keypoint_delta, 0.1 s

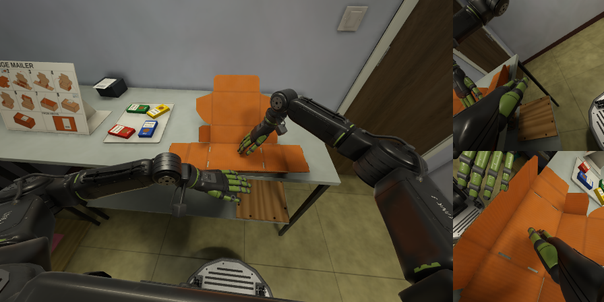R 157 496 439, 39 92 -5, -91 39 14, 30, tips 56 104 74, 27 143 96, 8 154 102, -18 144 97, -40 124 84. L -22 514 240, 9 100 1, -97 9 -21, 30, tips 55 -104 74, 26 -143 97, 4 -154 102, -18 -145 98, -42 -122 85. Base. Head 6 49. Camera 1349, 0 75 66, 100 0 0

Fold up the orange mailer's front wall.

R499512497497499499526491493t500501500i501500500m505483515r500500500l500500500 L500500500495500499504499501i500500500m501499500r500500500l502500501 B500500500
